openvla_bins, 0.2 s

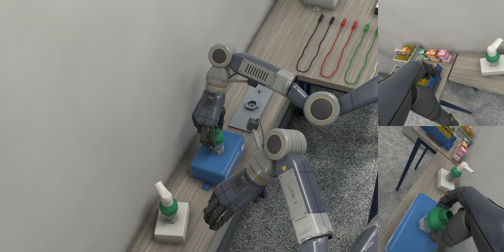R 75 27 1779, 11 65 75, -46 70 -54, 45, tips 14 17 125, 24 76 126, 6 77 126, -10 40 66, -21 39 59. L 99 188 1449, 6 60 79, 93 -31 17, 96, tips 15 12 123, 21 -106 124, 4 -106 125, -13 -107 122, -28 -104 102. Base. Camera 1497, -11 -65 -75

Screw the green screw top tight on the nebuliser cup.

128 129 128 136 174 181 73 129 135 126 127 124 127 128 124 127 128 128 127 128 128 127 128 128 128 128 128 128 255 128 128 128 128 128 128 128 128 128 128 128 128 128 128 128 128 128 128
